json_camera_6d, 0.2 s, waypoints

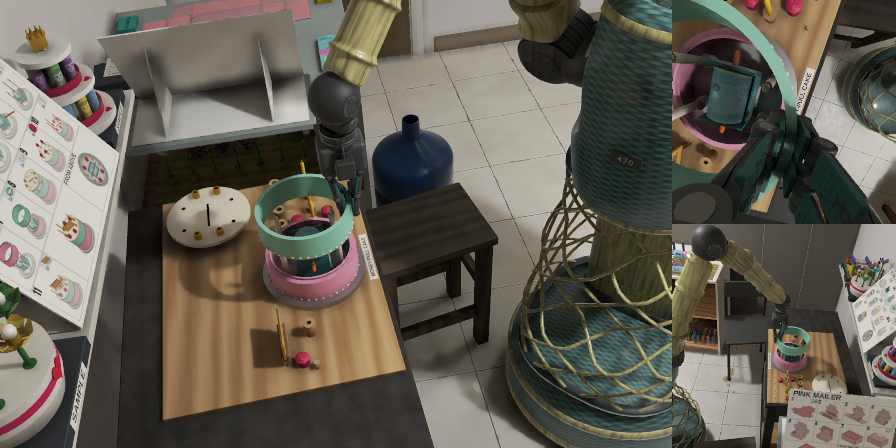R 21 -41 1384, 10 71 70, 98 -19 5, 10. Camera 1104, -11 -71 -69
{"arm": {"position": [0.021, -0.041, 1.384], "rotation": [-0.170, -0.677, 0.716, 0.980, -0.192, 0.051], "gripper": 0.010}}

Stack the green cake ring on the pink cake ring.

{"arm": {"position": [0.025, -0.017, 1.408], "rotation": [-0.170, -0.676, 0.717, 0.980, -0.190, 0.053], "gripper": 0.000}}
